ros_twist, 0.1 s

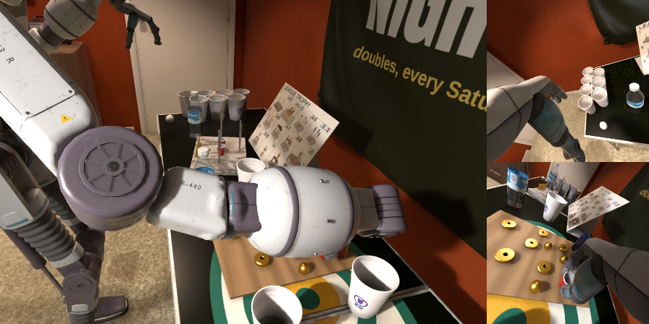R 709 -398 59, 1 2 -100, 26 97 2, 22, tips 21 36 153, 34 78 155, 9 80 154. L 314 581 374, 2 2 -100, -87 -50 -3, 119, tips 21 14 152, 30 -130 154, 6 -130 154. Base. Camera 333 -846 624, 26 81 -52, 96 -28 5

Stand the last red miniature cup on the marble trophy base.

right_twist: {linear: {x: 0.001, y: 0.057, z: 0.210}, angular: {x: -0.01, y: -0.01, z: 0.08}}
right_gripper: {position: 0.007}
right_thumb: {thumb_x: 0.000, thumb_y: 0.000, thumb_z: 0.000}
right_index: {index_x: 0.000, index_y: 0.000, index_z: 0.000}
right_middle: {middle_x: 0.000, middle_y: 0.000, middle_z: 0.000}
left_twist: {linear: {x: 0.000, y: 0.000, z: 0.000}, angular: {x: 0.00, y: 0.00, z: 0.00}}
left_gripper: {position: 0.119}
left_thumb: {thumb_x: 0.000, thumb_y: 0.000, thumb_z: 0.000}
left_index: {index_x: 0.000, index_y: 0.000, index_z: 0.000}
left_middle: {middle_x: 0.000, middle_y: 0.000, middle_z: 0.000}
cmd_vel: {linear: {x: 0.000, y: 0.000}, angular: {z: 0.00}}
